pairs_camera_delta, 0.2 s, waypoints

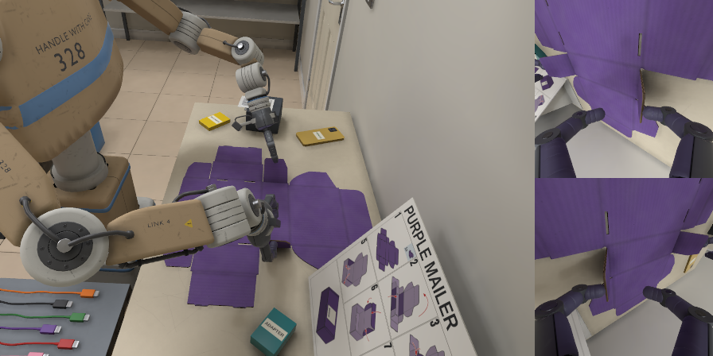R 18 119 826, 30 26 92, 5 -96 26, 48, tips 0 -32 130, 0 33 131. L 23 -45 1011, 28 95 13, -2 -13 99, 48, tips 0 33 131, 0 -32 131. Base. Camera 702, 6 -75 -66

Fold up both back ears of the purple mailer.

R: position x=+2 y=-19 z=+15 rotation rx=+3.0 ry=+0.4 rz=-0.1 grip=-1 thumb thumb_x=+0 thumb_y=+1 thumb_z=+0 index index_x=+0 index_y=+0 index_z=+0 | L: position x=+1 y=+13 z=-22 rotation rx=-3.1 ry=-0.1 rz=-0.1 grip=-1 thumb thumb_x=+0 thumb_y=-1 thumb_z=+1 index index_x=+0 index_y=+0 index_z=+0
